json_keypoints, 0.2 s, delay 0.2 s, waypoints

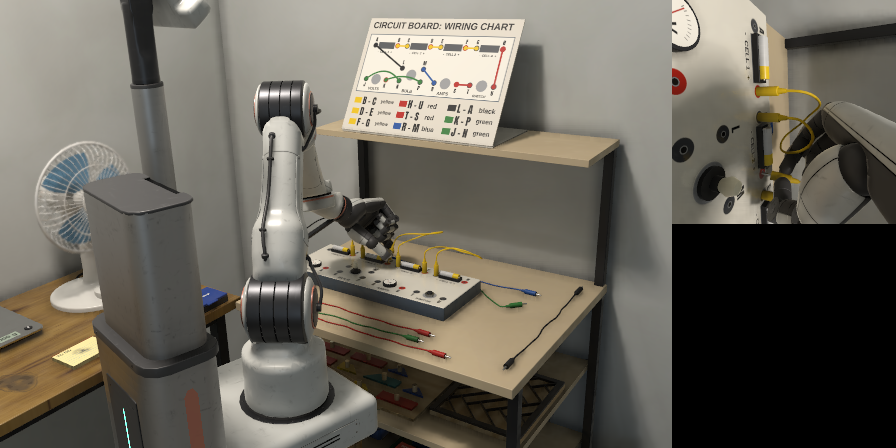R 613 327 810, 47 -53 -70, 74 67 -1, 0, tips 24 52 155, 26 78 157, 10 64 90, -14 61 81, -31 59 73. Camera -537 -967 1519, 56 75 -34, 79 -61 -5
{"arm": {"points": [556.3, 390.9, 894.2, 605.5, 320.6, 809.7, 620.4, 334.0, 809.6], "thumb": [24.5, 51.6, 154.6], "index": [26.1, 78.3, 156.9], "middle": [9.6, 64.1, 90.1], "ring": [-14.4, 61.2, 80.6], "little": [-31.2, 58.9, 73.2]}}

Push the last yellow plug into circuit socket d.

{"arm": {"points": [554.6, 392.0, 894.2, 603.6, 321.5, 809.7, 619.1, 335.5, 809.6], "thumb": [25.4, 56.8, 152.5], "index": [26.9, 73.8, 154.6], "middle": [9.6, 64.1, 90.3], "ring": [-14.2, 61.2, 80.0], "little": [-30.7, 59.4, 73.0]}}
